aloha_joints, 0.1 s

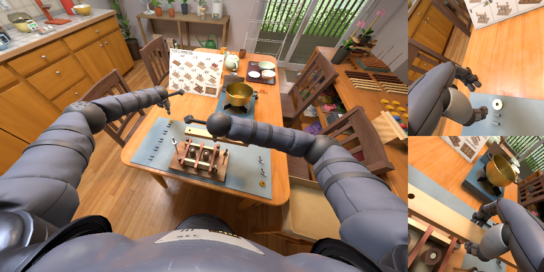R joints 62 20 -78 112 28 -103 89, 494 -20 208, 0 0 -100, 98 -19 1, 30, tips 15 23 124, 24 68 125, 7 69 125, -10 42 56, -22 42 51. L joints 76 28 -100 53 52 -51 71, 732 279 117, 0 0 -100, -91 -42 0, 38, tips 15 -21 124, 23 -73 125, 6 -73 125, -10 -40 66, -22 -39 59. Torso joints 749. Base. Camera 124 6 701, 59 5 -81, 8 -100 0
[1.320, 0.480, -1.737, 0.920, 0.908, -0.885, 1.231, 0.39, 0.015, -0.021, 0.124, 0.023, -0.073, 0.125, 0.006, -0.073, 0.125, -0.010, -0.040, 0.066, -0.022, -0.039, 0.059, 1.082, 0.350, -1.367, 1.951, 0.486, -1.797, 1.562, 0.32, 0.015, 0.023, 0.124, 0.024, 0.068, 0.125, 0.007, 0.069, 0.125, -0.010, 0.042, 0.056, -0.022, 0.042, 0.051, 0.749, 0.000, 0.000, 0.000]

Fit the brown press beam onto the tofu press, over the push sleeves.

[1.319, 0.480, -1.738, 0.920, 0.907, -0.885, 1.232, 0.39, 0.015, -0.021, 0.124, 0.023, -0.073, 0.125, 0.006, -0.073, 0.125, -0.010, -0.041, 0.066, -0.021, -0.039, 0.059, 1.136, 0.220, -1.380, 1.939, 0.529, -1.907, 1.637, 0.17, 0.017, 0.047, 0.117, 0.022, 0.055, 0.122, 0.006, 0.058, 0.121, -0.010, 0.042, 0.057, -0.021, 0.042, 0.051, 0.749, 0.000, 0.000, 0.000]
